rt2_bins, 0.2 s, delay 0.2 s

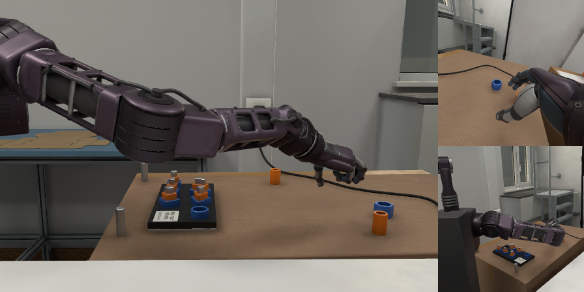R 574 -504 104, 50 19 -84, 63 -75 21, 57, tips 13 5 105, 20 74 105, 5 74 105, -8 34 56, -18 33 50. Base. Camera -144 -902 321, 68 71 -19, 73 -69 1

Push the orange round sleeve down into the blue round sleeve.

0 136 108 117 127 123 105 75 128 128 128 128 128 128 128 128 128 128 128 128 128 128 128 128 128 128
